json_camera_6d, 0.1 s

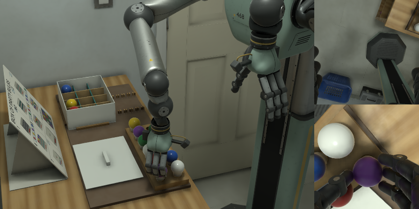R 10 204 1487, 0 86 51, -30 48 -82, 40, tips 0 -27 144, 23 25 146, 0 30 147, -23 24 146. L 246 -13 1140, 0 86 51, -55 -42 72, 126, tips 0 76 145, 23 -74 147, 0 -74 147, -23 -74 147. Base. Camera 1014, 0 -86 -51
{"right": {"position": [0.010, 0.204, 1.487], "rotation": [0.954, 0.153, -0.259, -0.301, 0.484, -0.822], "gripper": 0.040, "thumb": [0.000, -0.027, 0.144], "index": [0.023, 0.025, 0.146], "middle": [0.000, 0.030, 0.147], "ring": [-0.023, 0.024, 0.146]}, "left": {"position": [0.246, -0.013, 1.140], "rotation": [-0.836, 0.279, -0.472, -0.549, -0.425, 0.720], "gripper": 0.126, "thumb": [0.000, 0.076, 0.145], "index": [0.023, -0.074, 0.147], "middle": [0.000, -0.074, 0.147], "ring": [-0.023, -0.074, 0.147]}, "base": [0.000, 0.000, 0.000]}

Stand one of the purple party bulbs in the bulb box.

{"right": {"position": [0.011, 0.201, 1.485], "rotation": [0.954, 0.153, -0.259, -0.301, 0.483, -0.822], "gripper": 0.025, "thumb": [0.000, -0.023, 0.143], "index": [0.023, 0.023, 0.146], "middle": [0.000, 0.023, 0.146], "ring": [-0.023, 0.023, 0.146]}, "left": {"position": [0.246, -0.013, 1.140], "rotation": [-0.836, 0.279, -0.472, -0.549, -0.424, 0.721], "gripper": 0.126, "thumb": [0.000, 0.076, 0.145], "index": [0.023, -0.074, 0.147], "middle": [0.000, -0.074, 0.147], "ring": [-0.023, -0.074, 0.147]}, "base": [0.000, 0.000, 0.000]}
